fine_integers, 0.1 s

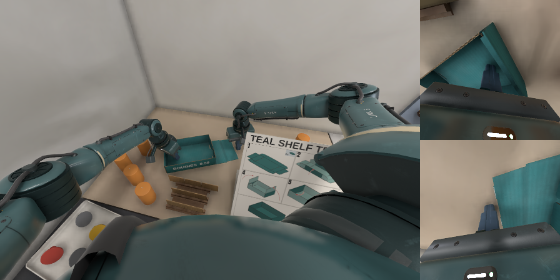R 457 -376 862, -1 -5 -100, 28 96 -5, 0. L 535 -95 866, -1 -29 -96, 88 46 -14, 0. Base. Head -28 47. Camera 97 -36 1418, 61 -32 -73, -46 -89 0
45717,-37554,86245,-4363,-31031,776,0,53452,-9514,86567,15157,25618,-3802,0,0,0,0,-4812,8188

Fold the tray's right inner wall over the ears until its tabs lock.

46378,-36963,86045,-5394,-30887,644,0,53195,-9384,85268,15185,25716,-3799,0,0,4,1,-4807,8186
